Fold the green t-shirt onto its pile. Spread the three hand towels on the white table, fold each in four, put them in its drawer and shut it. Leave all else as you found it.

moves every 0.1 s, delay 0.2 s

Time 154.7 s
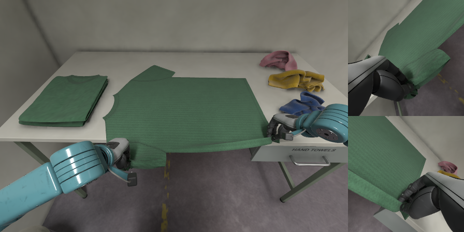C546 R588618335500600500502500600000t512545622i524553624m504558626e629559251 L462614307500600500499500400000t521451621i520439626m505452621e398594259 E500546

hold
R500498501498500500500 L500494504
R500497503497500500500 L501487508499500500500
R501496505497500500500 L502482511498500500500
R501495505496500500500 L502480513498500500500
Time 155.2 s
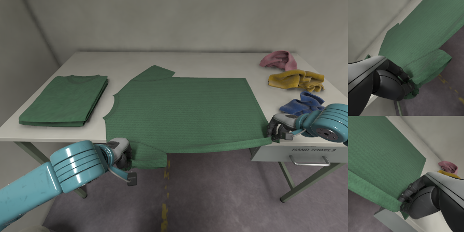C546 R588618336500600499502501600000t512545622i524553624m504558626e629559251 L462613308500600500499500400000t522451621i523439627m505453621e399593260 E500546

R501495505496500500500 L501478514
R501495506497500500500 L501477515499500500500e507488521
R502495506497500500500 L502477517498500500500e505483523
R501495506496500500500 L502479518e502479523
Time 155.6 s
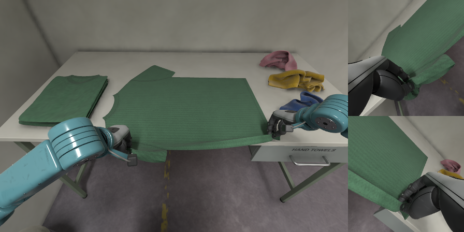C546 R588616337500600494502506600000t512545622i524553624m504558626e627560254 L463606312499600497499497400000t522451621i523439627m505453621e402591267 E500546

R500495507496500500500 L502481519499500500500e499477521
R500496507497500500500 L502484519498500500500e498476519
R501496507497500500500 L502485521e499476517
R501497507497500500500 L501486524499500500500e499476515
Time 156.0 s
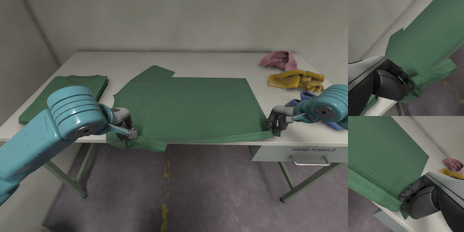C546 R589614340500599488502512599000t512545622i524553624m504558626e625560258 L464596320499600495499495400000t522451621i523439627m505453621e403582277 E500546

R500497508497500500500 L501487526499500500500e499474515
R500497508497500500500 L501487528499500499500e502477514
R501498508496500500500 L501488529499500499500e507483512
R501498509496500500500 L502489530499500500500
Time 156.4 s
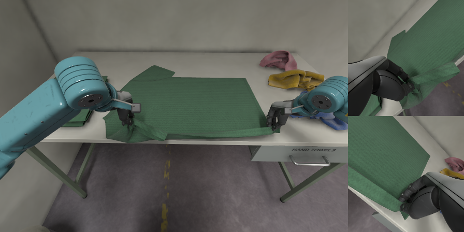C546 R589612343500599484502516599000t512545622i524553624m504558626e623560262 L465590330499600493499493400000t522450621i523439627m505453621e403572284 E500546

R501498509497500500500 L502491530499500500500
R501498508497500500500 L502493529
R501499507497500500500 L501496528499500500500
R500500507497500500500 L501498527
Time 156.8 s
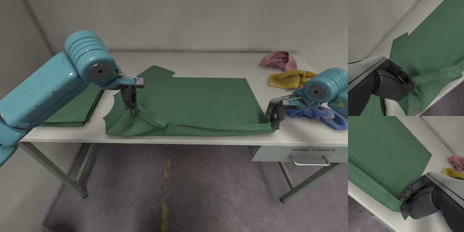C546 R589612346499598479502521598000t512545622i524553624m504558626e620560267 L465586341499600490499490400000t522450621i523439627m505453621e407566289 E500546

R500500508497500500500 L501502527499500500500
R501501508497500499500 L501505528499500500500
R501501508498500499500 L501508528499500500500
R501502508498500500500 L501509529499500500500
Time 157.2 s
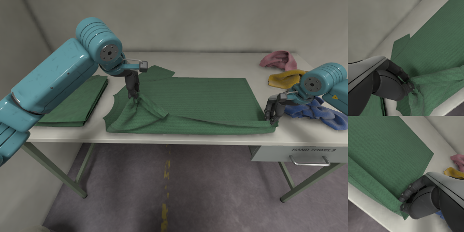C546 R589611349499597474502526597000t512545622i524553624m504558626e617561271 L466585354500599488499488401000t522450621i523439627m505453621e413562293 E500546

R500502507498500500500 L501510528499500500500
R501502507497500500500 L501511527499500500500
R501501507497500500500 L501511524499500500500
R501501506498500500500 L501511522499500500500
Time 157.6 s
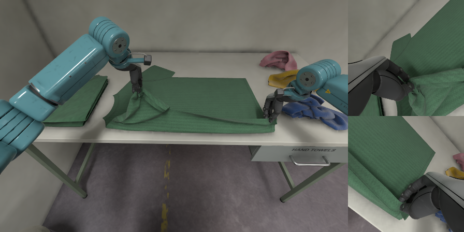C546 R590612352500596471502529596000t512545622i524553624m504558626e614561275 L466589366500599485499485401000t522450621i523439627m505453621e421560296 E500546

R500502505498500500500 L501508518499500500500
R500501504498500500500 L501506513
L500503507500500500500
hold
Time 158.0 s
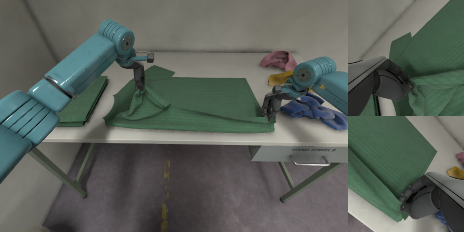C546 R590612355499595467502533595000t512545622i524553624m504558626e611560278 L466593375500598483499483402000t522450621i523439627m505453621e429557299 E500546

L500500500
hold
R501501500499500500500
hold
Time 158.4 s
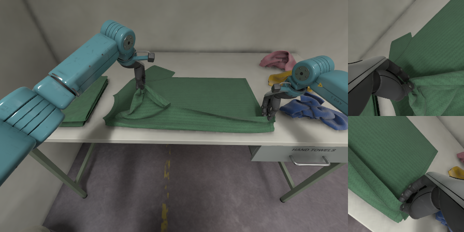C546 R590613355499594466502534594000t512545622i524553625m504558626e610560279 L466594377500598482499482402000t522450621i523439627m505453621e431556299 E500546

hold
hold
hold
hold
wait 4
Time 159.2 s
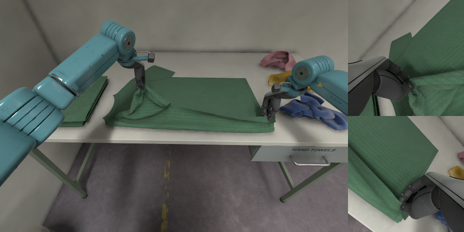C546 R590613355499594465502535594000t512545622i524553625m504558626e609560279 L466594377500598482499482402000t522450621i523439627m505453621e431556299 E500546

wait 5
R500500499 L500500499 B501500500
R500500498 L500500497 B503500500
R500500496 L500500497 B504500500
R500500496 L500500496 B504500500
R500500495 L500500495 B505500500
R500500494 L499500494 B506500500
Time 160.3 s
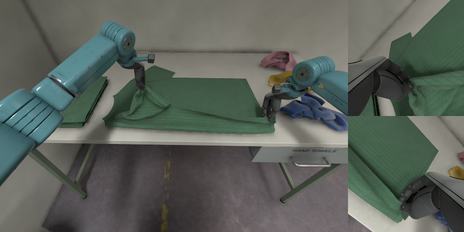C546 R590613354499594465502535594000t512545622i524553625m504558626e610560278 L466594376500598482499482402000t522450621i523439627m505453621e430556299 E500546

R500500493 L500501493 B506500500
R500500492 L500500492 B507500500
R500499491 L500499491 B508500500
R500500491 L500500491 B509500500
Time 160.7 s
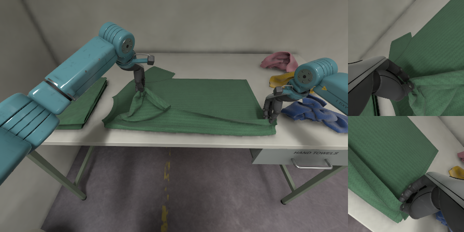C546 R590613351499594465502535594000t512545622i524553625m504558626e612560276 L466594373499598482499482402000t522450621i523439627m505453621e428558298 E500546

R501501490 L500501490 B510500500
R500500488 L500500489e489502497 B511500500
R500500488 L500499488 B512500500
R500500488 L500500487 B512500500
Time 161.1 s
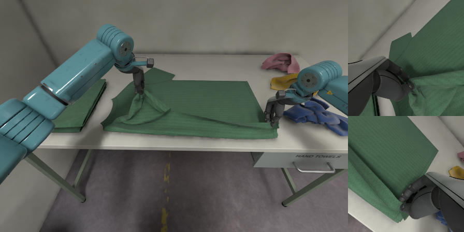C546 R590613347499594465502535594000t512545622i524553625m504558626e615560273 L466594369500598483499483402000t522450621i523439627m505453621e424560296 E500546

R501500487 L500500487 B513500500
R500500486 L500500486 B513500500
R500500486 L500500486 B514500499
R500500485 L500500485 B514500499
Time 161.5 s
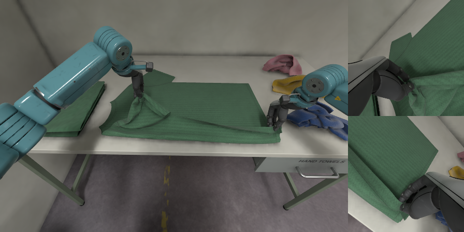C546 R590613342499594466502534594000t512545622i524553625m504558626e618560269 L466594364499599483499483402000t522450621i523439627m505453621e420562295 E500546

R500500484 L499500485 B515500500
R500500484 L500500484 B515500500
R500500484 L500500484 B516500500
R500500483 L500500483 B516500500
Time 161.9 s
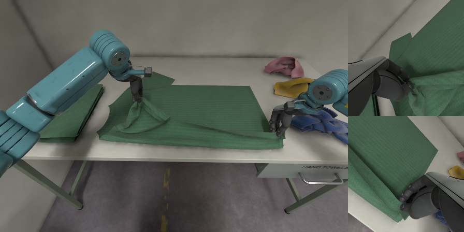C546 R590613335499594466502534594000t512545622i524553625m504558626e622559264 L466594357500599483499483402000t522450621i523439627m505453621e416564293 E500546

R500500483 L500500483 B516500500
R500500482 L500500483 B517500500
R500500482 L500500482 B517500500
R500500483 L500501482 B517500500
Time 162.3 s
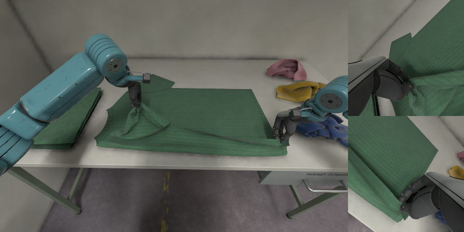C546 R590613328499594466502534594000t512545622i524553625m504558626e626558258 L466594350500599483499483401000t522450621i523439627m505453621e413567290 E500546

R500500482 L499500482 B517500500
R500500482 L500500482 B517500500
R500500482 L500500482 B517500500
R500500482 L500499482 B517500500
